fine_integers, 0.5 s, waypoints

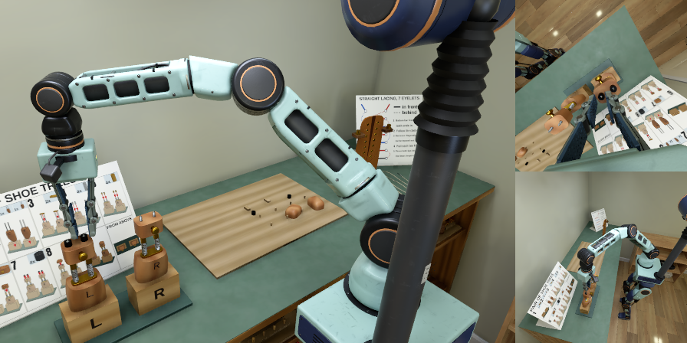R 465 434 297, -1 0 -100, 35 94 0, 21. Base. Camera -309 594 811, 69 -55 -47, -61 -79 3
46531,43393,29655,-5494,-30851,-40,2135,0,0,0

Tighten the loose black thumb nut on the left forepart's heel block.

46521,43403,29020,11324,-29244,-62,35,0,-1,1
